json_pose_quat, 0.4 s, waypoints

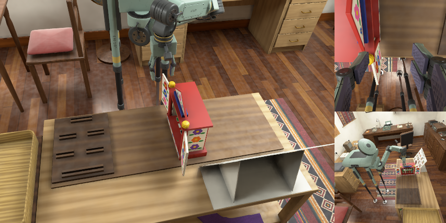R 614 40 1089, 0 1 -100, 6 -100 -1, 60. Base. Camera 1439 -100 1782, -66 14 -74, 15 99 5
{"arm": {"position": [0.614, 0.040, 1.089], "rotation": [0.003, -0.999, -0.032, 0.000], "gripper": 0.060}, "base": [0.000, 0.000, 0.000]}

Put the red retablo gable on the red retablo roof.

{"arm": {"position": [0.611, 0.035, 1.089], "rotation": [0.001, -0.999, -0.032, 0.003]}}
